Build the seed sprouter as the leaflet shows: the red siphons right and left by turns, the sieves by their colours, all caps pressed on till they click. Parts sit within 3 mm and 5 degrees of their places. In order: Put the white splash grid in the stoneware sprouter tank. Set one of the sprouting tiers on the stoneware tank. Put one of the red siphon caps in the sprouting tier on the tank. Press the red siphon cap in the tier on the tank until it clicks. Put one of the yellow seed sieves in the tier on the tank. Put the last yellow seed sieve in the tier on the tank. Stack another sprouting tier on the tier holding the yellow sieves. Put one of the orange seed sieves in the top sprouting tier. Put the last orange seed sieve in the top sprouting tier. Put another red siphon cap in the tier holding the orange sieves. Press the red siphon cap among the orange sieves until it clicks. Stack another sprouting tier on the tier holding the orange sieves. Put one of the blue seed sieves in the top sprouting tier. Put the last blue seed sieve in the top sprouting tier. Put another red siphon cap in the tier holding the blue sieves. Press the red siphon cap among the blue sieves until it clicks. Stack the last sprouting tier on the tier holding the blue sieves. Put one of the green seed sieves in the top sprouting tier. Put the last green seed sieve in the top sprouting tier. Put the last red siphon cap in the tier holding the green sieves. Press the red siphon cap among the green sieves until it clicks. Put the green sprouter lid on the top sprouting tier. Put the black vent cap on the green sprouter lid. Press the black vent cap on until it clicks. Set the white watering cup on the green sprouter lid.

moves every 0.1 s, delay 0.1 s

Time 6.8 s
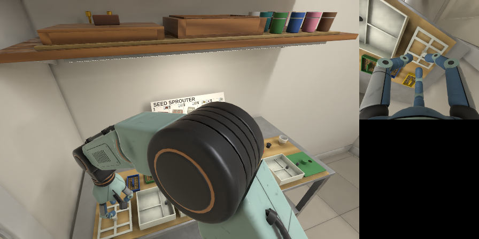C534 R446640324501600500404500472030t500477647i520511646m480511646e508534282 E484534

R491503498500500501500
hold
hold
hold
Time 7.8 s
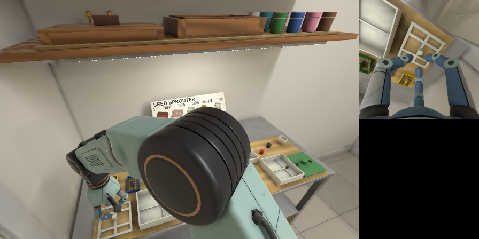C534 R442642323500600500404500471030t500477647i520511646m480511646e505536282 E484534

R499525499
R499523500
R499518500
R500513500
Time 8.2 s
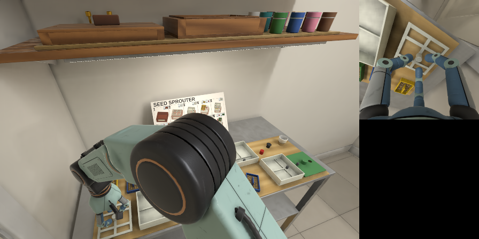C534 R441651322500600500404500471030t500477647i520511646m480511646e502540284 E484534

R500510500
R500505500
hold
hold
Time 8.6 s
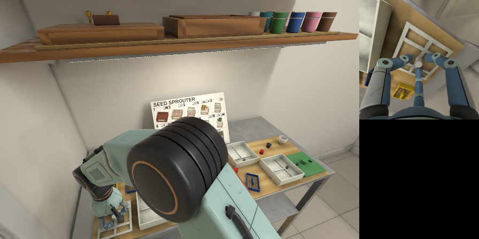C534 R441656322500600500404500471030t500477647i520511646m480511646e501541285 E484534

Rt500505500i496498500m504498500
hold
Rt500505500i496498500m504498500
Rt500505500i496498500m504498500
Rt500505500i496498500m504498500
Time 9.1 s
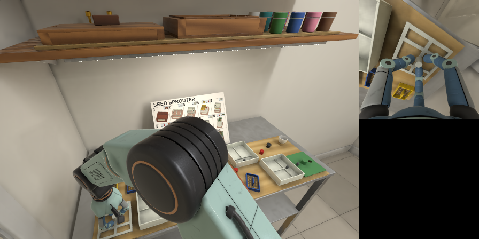C534 R441656322500600500404500471022t500481647i516509646m483509646e501541285 E484534

Rt500505500i496498500m504498500
Rt500505500i496498500m504498500
Rt500500499i496498500m500500499
Rt500503498i497498498m504497498
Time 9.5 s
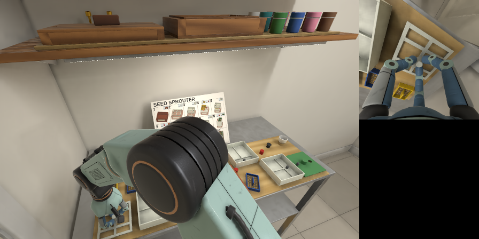C534 R441656322500600500404500471013t500486647i513507647m487508647e501541285 E484534

Rt500510495i490494493m512493493
Rt500513494i487492491m516491491
hold
Ri487493493m514491492
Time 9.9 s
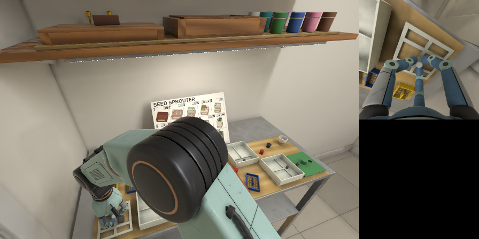C534 R441656322500600500404500471011t500488646i511506646m488508646e501541285 E484534

hold
R500497500
R500491500
R500480500
R500469500
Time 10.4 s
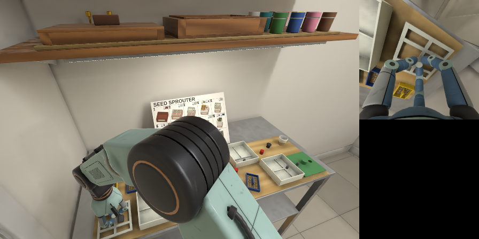C534 R441654322500600500404500471010t500488646i511506646m488508646e501541285 E484534

R500468500
R500475500
R500485500
R500493500
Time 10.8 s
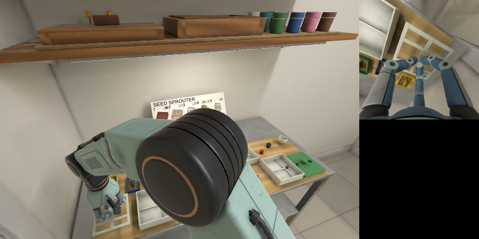C534 R441642322500600500404500471010t500488646i511506646m488508646e505536282 E484534

hold
hold
Rm514490492
R503500501
R509500503
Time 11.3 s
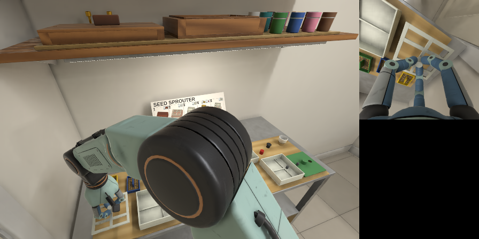C534 R441640322500600500404500471010t500488646i511506646m488508646e506535282 E484534

R521500507
R534500510
R545499513
R551498515501501500500
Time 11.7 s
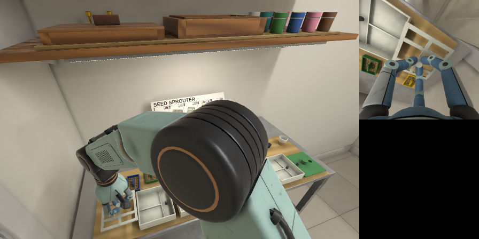C534 R450640325500600500404500471010t500488646i511506646m488508646e511532282 E484534

R553499516
R554499516500501499500t500513494i485492491m516489490
R554499516t500514493i483491490m518488489
R553499516t500516492i481490488m519487487
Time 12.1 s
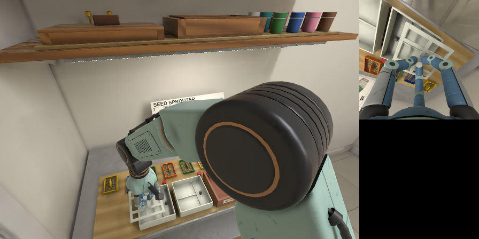C534 R473640332499600501404499472010t500488646i511506646m488508646e523526281 E484534

R553499516
R554499516501501499500
R553499516
R554499517
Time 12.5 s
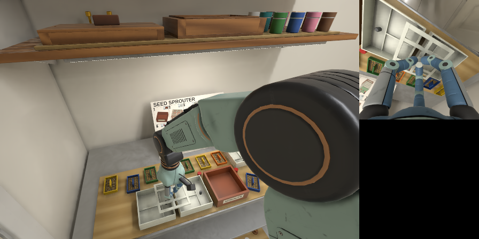C534 R496640339499600501404500473010t500488646i511506646m488508646e532523280 E484534

R553499517
R554499516
R553499516500501499500
R554500516
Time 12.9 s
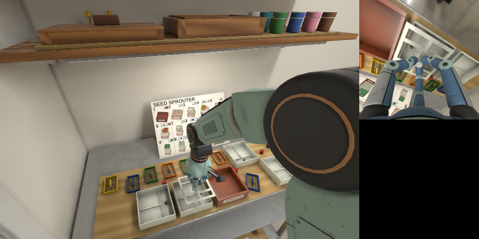C534 R517639345499600501404500473010t500488646i511506646m488508646e540522280 E484534

R552500516501501499500
R548499515
R537499511
R525500507t500513493i485492491m517488489
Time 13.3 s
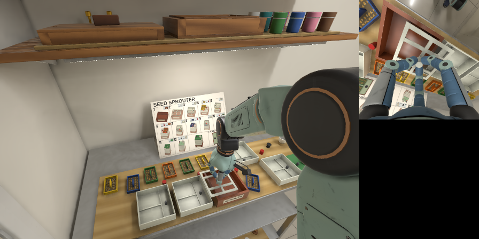C534 R542639353499600502403500474010t500488646i511506646m488508646e546523283 E484534

R513500504t500511494i487493492m515489490
R505500502i487494493m514489491
hold
Rm514490491
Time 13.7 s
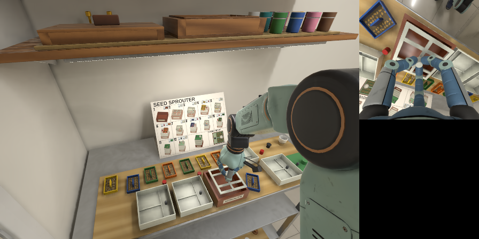C534 R549639355500600502403500474010t500488646i511506646m487507646e548523285 E484534

hold
hold
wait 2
R499505501500499500500
R498512501500498500500
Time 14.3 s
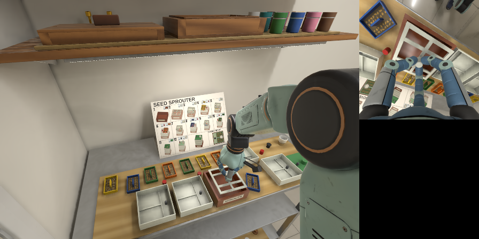C534 R549639355500600502403501474010t500488646i511507646m487507646e548523285 E484534

R498519501
R499522501501499500500
R499521500
R499518499
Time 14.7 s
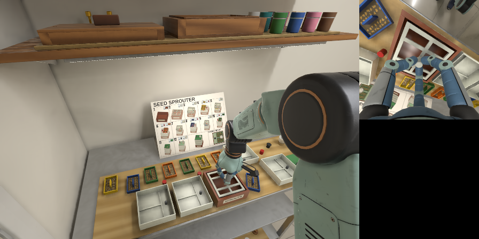C534 R549646355500600503404501472010t500488646i511507646m487507646e547526289 E484534

R500513500
R500509500t500508496i491495495m511492494
R500505500t500503499i497498499m504497498
Rt500499500i501501500m499501500
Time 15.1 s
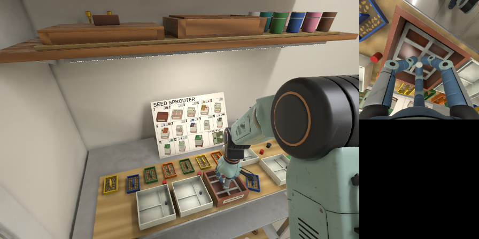C534 R549652355500600503404501472010t500488646i511507646m487507646e547528292 E484534

Rt500497500i503502500m497502500
Rt500495500i504503500m496502500
Rt500494500i505503500m496502500
Rm498501500
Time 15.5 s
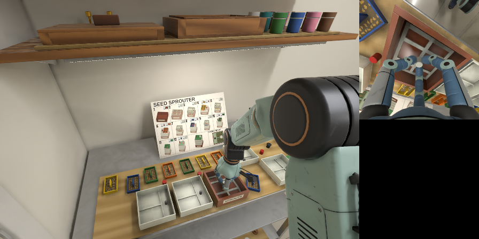C534 R549653355500600503404501472017t500484647i514508646m485509647e547528293 E484534

Rt500498500
hold
hold
R500494500
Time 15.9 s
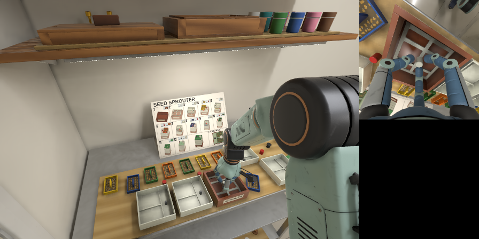C534 R549653355500600503404501472024t500480647i517510646m483510647e547528293 E484534

R499486500t500499500m499500500
R494478499499503500500
R486474499499508500500
R469480498499518500500
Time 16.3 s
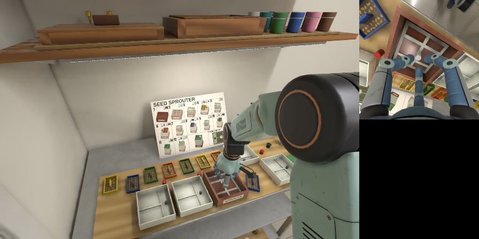C534 R547646355500600502403501475025t500479647i517511646m482510647e547526289 E484534

R454487497498527500500
R446494497498531500500
R445498496498533500500
R444500496499533500500
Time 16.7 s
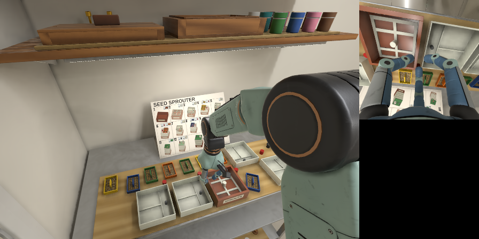C534 R527641354501600500401501515025t500479647i517511646m482510647e541525286 E484534

R445501496499533500500
R445501496499533500500
R445500497499533500500
R444501497498533499500
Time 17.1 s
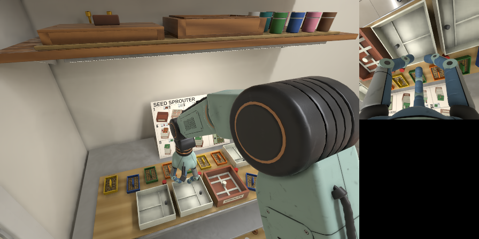C534 R503641352502600497420504560025t500479647i517511646m482510647e533528289 E484534

R444501496498533499500
R449501497499530499500
R455500497500527499500
R468500498500520500500
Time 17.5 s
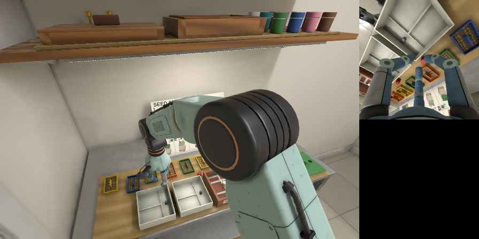C534 R480641351503600494456507590026t500479647i517511646m482510647e522534293 E484534

R480500498500513500500
R492500499
R498500500500501501500
hold
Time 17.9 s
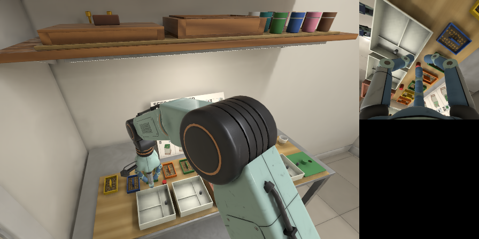C534 R472641350503600493471507595026t500479647i517511646m482510647e517537294 E484534

hold
hold
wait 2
R500505500
R500511500
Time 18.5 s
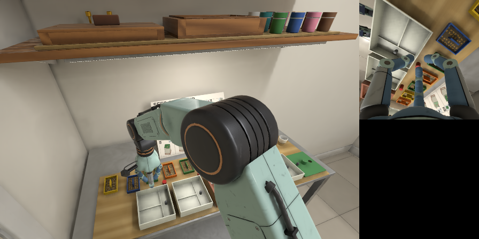C534 R472641350502600493471507595026t500479647i517511646m482510647e517537294 E484534

R500518500
R500523500
R500522500
R500517500
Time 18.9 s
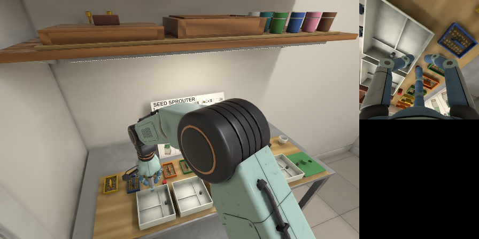C534 R472648350502600493471507595026t500479647i517511646m482510647e516539296 E484534

R500513500
R500509500
R500504500
hold
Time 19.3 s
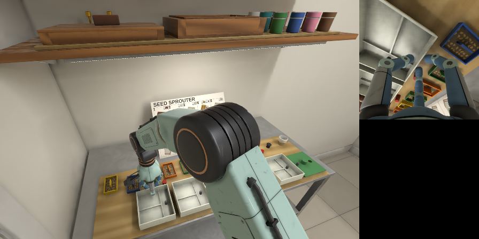C534 R472654350502600493471507595026t500479647i517511646m482510647e514542298 E484534

R500500500
Rt500506500i497498501m505498500
hold
Rt500506500i496497500m505497500
Rt500506500i495497500m505497500
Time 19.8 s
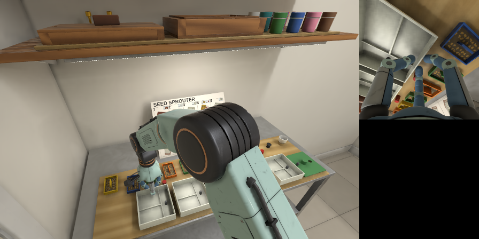C534 R472654350502600493471507595019t500483647i516510647m485509647e514542298 E484534

Rt500506500i495497500m505497500
Rt500506500i495497500m505497500
Rt500500499i495497499m505497499
Rt500499499i494497499m506497499
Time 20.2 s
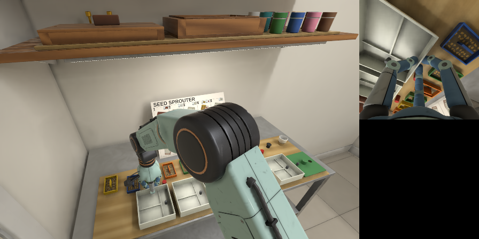C534 R472654350502600493471507595008t500489647i511506647m490506647e514542298 E484534

Ri494496499m506496499
Rm500499500
Rt500513494i486492490m514492490
Rt500524486i474485477m527485477
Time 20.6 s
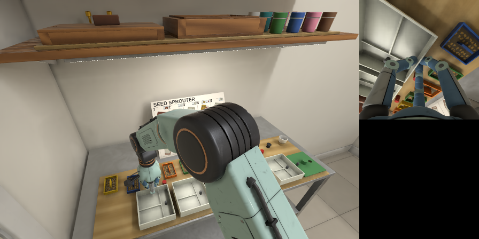C534 R472654350502600493471507595003t500487647i507504648m493504648e514542298 E484534

Rt500531478i467481464m535480464
Rt500529479i468481466m534481466
Ri468481467m534480466
hold
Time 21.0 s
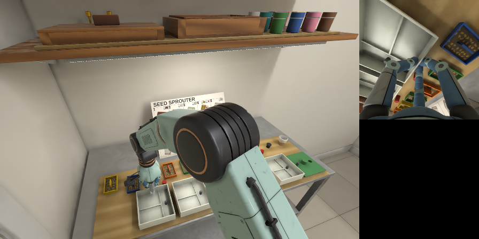C534 R472655350502600493471507595000t500490646i504504645m495503646e514542298 E484534

R500498500
R500495500
R500489500
R500484500
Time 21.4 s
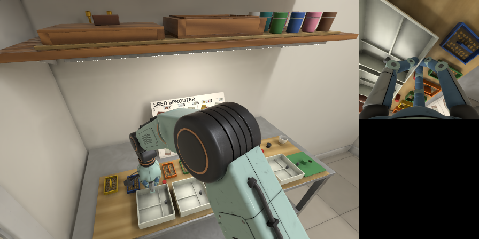C534 R472653350502600494471507595000t500490646i504504645m495503646e515542297 E484534

R500478500
R500472499
R500473500
R501480500
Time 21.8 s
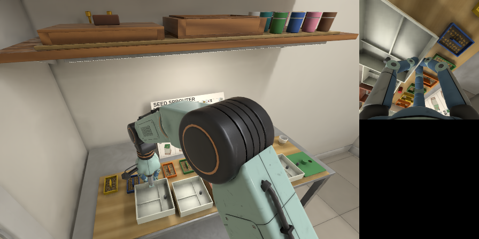C534 R472643350502600494471506595000t500491646i504504645m495503646e517538294 E484534

R500488500
hold
hold
hold
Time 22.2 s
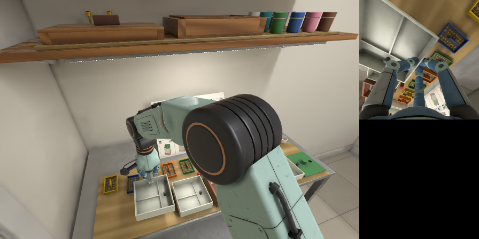C534 R472639350502600494471507595000t500491646i504504645m495503646e518536293 E484534

R507499500
R517499500
R530498499
R542497498
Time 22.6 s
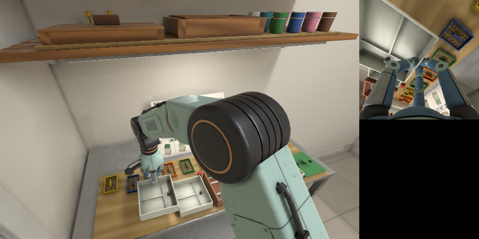C534 R477639350502600494471507595000t500491646i504504645m495503646e520535292 E484534

R552497498
R557497498499499499500
R558497498
R556497498
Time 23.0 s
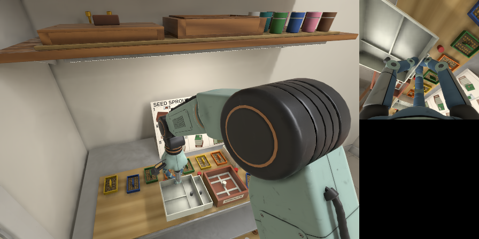C534 R500638349502600493470507595000t500491646i504504645m495503646e530528288 E484534

R556497498500500499500
R558496498
R558496498500499499500
R557497498
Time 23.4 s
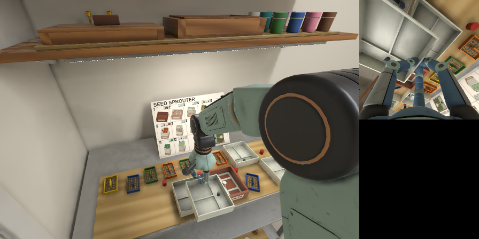C534 R524636348502600494470506595000t500491646i504504645m495503646e539524284 E484534

R554497499
R548497499
R534498499
R521499499
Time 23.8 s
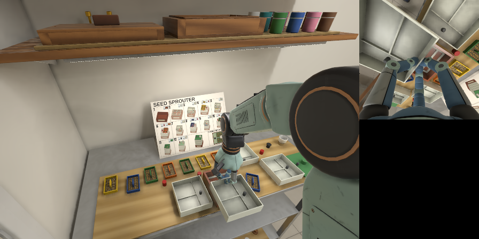C534 R546635347502600494470506595000t500491646i504504645m495503646e546521281 E484534

R510499500
hold
R500500500500500499500
hold
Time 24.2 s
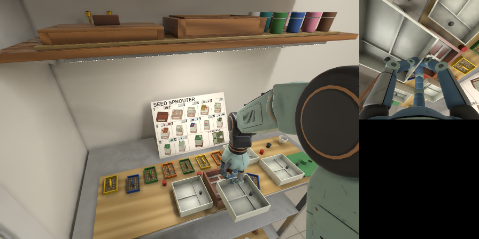C534 R550635347502600494470506595000t500491646i504504645m495503646e547521281 E484534

hold
hold
hold
R498500506
R496500513499500500500
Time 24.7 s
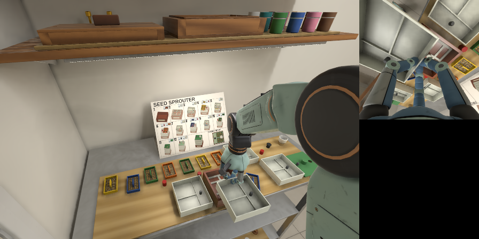C534 R550635347503600495470506595000t500491646i504504645m495503646e547521281 E484534

R493502523
R490502531498500500500
R489503535498500501500
R490504535
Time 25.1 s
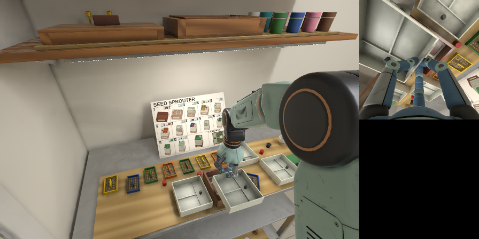C534 R547636357503600493470508595000t500491646i504504645m495503646e547526289 E484534

R491505531498500501500
R492507524
R495509514499500501500
R499510505
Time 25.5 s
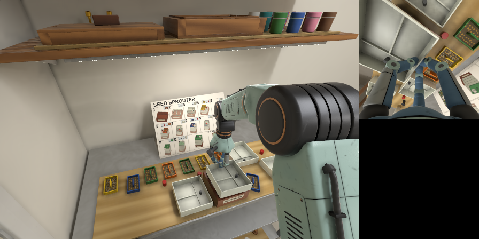C534 R544638369501600490469510595000t500491646i504504645m495503646e546534300 E484534

R501507500
R500504500
R500502501
R501501502
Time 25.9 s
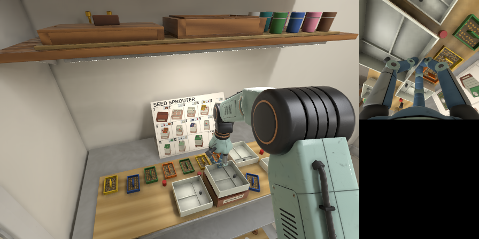C534 R543642371501600490469509595000t500491646i504504645m495503646e545536302 E484534

R502501503
R502501503
R501501501501499499500
R500502499502499498500
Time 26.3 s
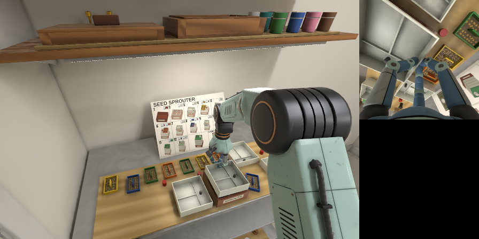C534 R544643372501600490469509595000t500491646i504504645m495503646e546537303 E484534

R498502498502500498500
R498501498502500498500
hold
R500500499501500500500t500522486i474484477m527484477
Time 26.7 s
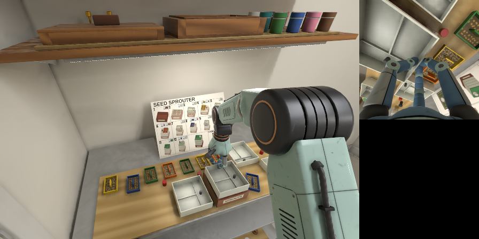C534 R543644372503600494469507595000t500491646i504504645m495503646e545535302 E484534

Rt500508496i490494494m510494494
Rt500499500i501500500m499500500
Rt500497500i503501500m498501500
R500500500t500495499i504502499m496502499
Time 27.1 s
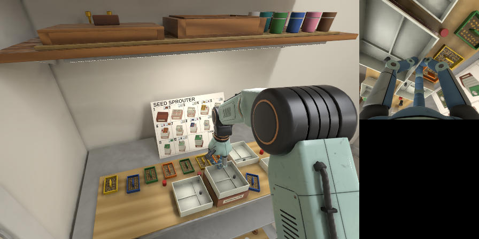C534 R543643372503600495469506595001t500489646i505504646m493504646e545535301 E484534

Rt500492500i508504500m493504500
Ri508504500m493504500
Rt500498501i506503501
hold
